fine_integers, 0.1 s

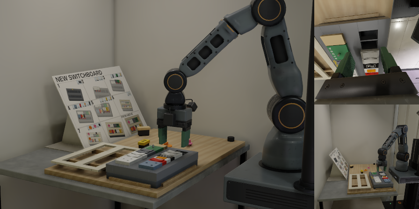R 363 157 103, 0 1 -100, -100 -8 0, 63. Base. Camera -374 1537 504, 49 -85 -18, -86 -50 1
36257,15688,10314,-23044,21221,41,6276,0,0,0

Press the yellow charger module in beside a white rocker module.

38985,13978,10647,-25267,18558,-7,6276,12,1,2
